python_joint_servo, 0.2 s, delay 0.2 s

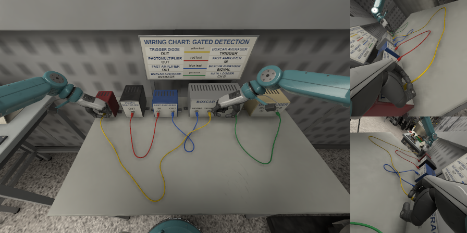R joints 99 47 -106 82 125 -50 -62, 548 -206 76, 1 0 -100, 16 99 0, 8, tips 18 31 107, 18 63 108, 7 43 74. L joints 89 47 -98 54 132 -66 -93, 578 335 36, 6 1 -100, -9 100 1, 0, tips 19 -39 106, 19 -54 108, 7 -45 63. Torso joints 246. Base. Head 0 49. Camera 169 0 517, 65 0 -76, 0 -100 0
right.servo_j([1.733, 0.814, -1.855, 1.429, 2.187, -0.877, -1.085])
right.gripper.move(0.008)
right.move_thumb(0.018, 0.031, 0.107)
right.move_index(0.018, 0.063, 0.108)
right.move_middle(0.007, 0.043, 0.074)
left.servo_j([1.549, 0.822, -1.704, 0.941, 2.305, -1.148, -1.631])
left.gripper.move(0.000)
left.move_thumb(0.019, -0.039, 0.106)
left.move_index(0.019, -0.054, 0.108)
left.move_middle(0.007, -0.045, 0.063)
torso.move(0.246)
base.move(0.000, 0.000, 0.000)
head.move(0.000, 0.860)

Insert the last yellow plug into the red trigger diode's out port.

right.servo_j([1.730, 0.814, -1.855, 1.427, 2.187, -0.877, -1.087])
right.move_thumb(0.017, 0.031, 0.106)
left.servo_j([1.577, 0.846, -1.751, 0.990, 2.332, -1.111, -1.625])
left.move_thumb(0.021, -0.057, 0.095)
left.move_index(0.023, -0.036, 0.096)
left.move_middle(0.007, -0.045, 0.062)
base.move(0.000, 0.000, -0.001)
